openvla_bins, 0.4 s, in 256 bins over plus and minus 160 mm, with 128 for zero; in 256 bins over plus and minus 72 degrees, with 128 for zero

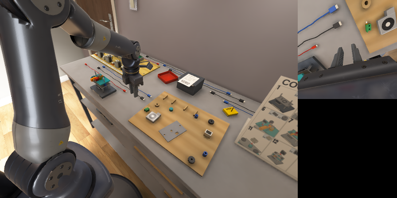R -75 -30 685, 0 74 67, 58 55 -60, 25. Base. Camera 522, 0 -74 -67

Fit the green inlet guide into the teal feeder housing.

178 161 122 128 132 131 57 128 128 128
